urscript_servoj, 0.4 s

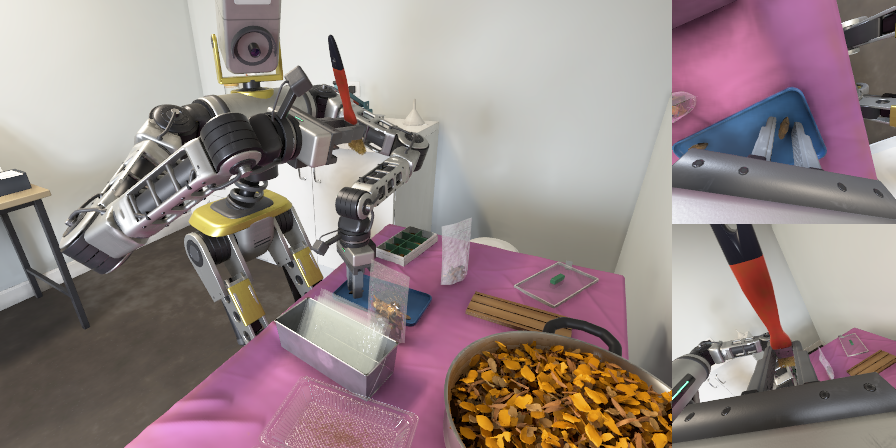R joints 53 51 -28 102 135 -63 -34, 443 -120 398, 6 100 -7, 96 -7 -25, 25. L joints 70 10 -94 92 70 -83 -36, 376 -30 16, 0 0 -100, -87 50 0, 23. Torso joints 352. Base. Camera 845 -591 520, -62 66 -42, 74 67 -4
servoj([0.9209, 0.8821, -0.4969, 1.7865, 2.3584, -1.0909, -0.5993]) # right
rq_move(197) # right
servoj([1.2273, 0.1667, -1.6440, 1.6020, 1.2289, -1.4565, -0.6233]) # left
rq_move(201) # left
set_torso([0.352])
set_base([0.000, 0.000, 0.0000])

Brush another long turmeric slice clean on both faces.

servoj([0.9214, 0.8817, -0.4970, 1.7854, 2.3586, -1.0914, -0.5995]) # right
rq_move(220) # right
servoj([1.2263, 0.1666, -1.6460, 1.6027, 1.2250, -1.4549, -0.6215]) # left
rq_move(233) # left
set_base([0.000, 0.000, -0.0003])
